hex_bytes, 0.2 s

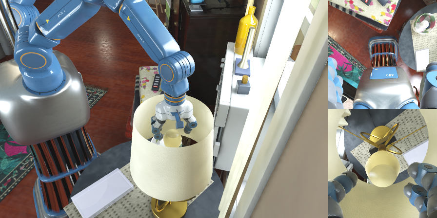R 34 532 538, 0 100 0, -100 0 -10, 65, tips 0 -45 116, 19 42 117, -16 42 117. L -158 334 1115, 0 100 0, 51 0 -86, 115, tips 0 72 116, 15 -71 117, -15 -71 117. Camera 1001, 1 64 77, 100 -1 0

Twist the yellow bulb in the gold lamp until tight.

8028195D18008008004108007EA8017F7825801806821800800800800800800800000800800800800800800800800800
